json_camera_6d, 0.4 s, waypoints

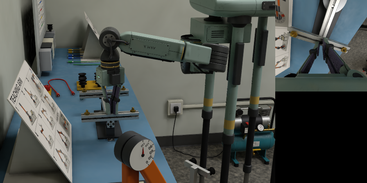R -92 59 1368, -1 95 32, 88 -15 45, 9. Base. Camera 1452, 1 -95 -32
{"arm": {"position": [-0.092, 0.059, 1.368], "rotation": [-0.473, -0.283, 0.834, 0.881, -0.146, 0.450], "gripper": 0.009}, "base": [0.000, 0.000, 0.000]}

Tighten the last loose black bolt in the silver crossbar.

{"arm": {"position": [-0.098, 0.058, 1.368], "rotation": [0.461, -0.277, 0.843, 0.887, 0.153, -0.435], "gripper": 0.000}, "base": [0.000, 0.000, 0.000]}
